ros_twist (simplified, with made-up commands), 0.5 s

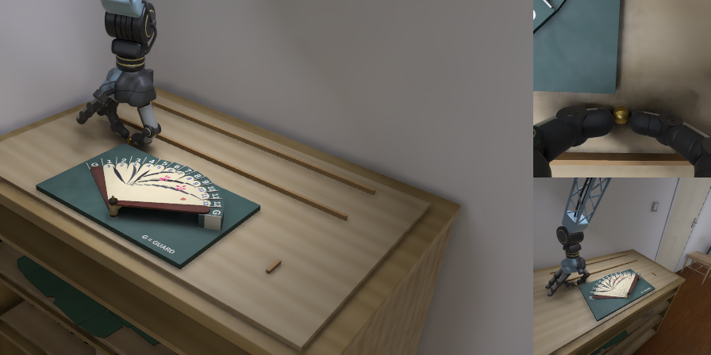R 741 165 800, -1 5 -100, -7 100 5, 13, tips 0 -20 158, 30 124 157, 0 17 160, -30 125 157. Camera -65 -796 1472, 69 49 -52, 61 -79 7

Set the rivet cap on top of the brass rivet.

twist: {linear: {x: 0.000, y: 0.000, z: 0.001}, angular: {x: 0.00, y: 0.00, z: 0.00}}
gripper: {position: 0.000}
thumb: {thumb_x: 0.000, thumb_y: 0.001, thumb_z: -0.001}
index: {index_x: 0.000, index_y: -0.008, index_z: 0.007}
middle: {middle_x: 0.000, middle_y: -0.010, middle_z: -0.004}
ring: {ring_x: 0.000, ring_y: -0.008, ring_z: 0.007}
